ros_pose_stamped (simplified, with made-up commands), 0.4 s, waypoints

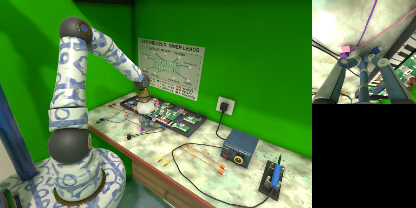R 469 132 896, 14 -1 -99, 99 5 14, 0, tips 0 -6 146, 5 3 147, -5 3 147. Base. Camera -34 -445 1427, 61 63 -47, 73 -68 3
pose: {position: {x: 0.4689, y: 0.1323, z: 0.8961}, orientation: {x: 0.688, y: 0.722, z: 0.044, w: 0.056}}
gripper: {position: 0.0000}
thumb: {thumb_x: 0.0000, thumb_y: -0.0062, thumb_z: 0.1463}
index: {index_x: 0.0054, index_y: 0.0030, index_z: 0.1466}
middle: {middle_x: -0.0050, middle_y: 0.0031, middle_z: 0.1467}
base: {forward: 0.0000, left: 0.0000, turn_left: 0.000}

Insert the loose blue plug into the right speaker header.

pose: {position: {x: 0.4696, y: 0.1321, z: 0.9086}, orientation: {x: 0.688, y: 0.722, z: 0.044, w: 0.056}}
thumb: {thumb_x: 0.0000, thumb_y: -0.0101, thumb_z: 0.1458}
index: {index_x: 0.0080, index_y: 0.0050, index_z: 0.1455}
middle: {middle_x: -0.0083, middle_y: 0.0049, middle_z: 0.1458}
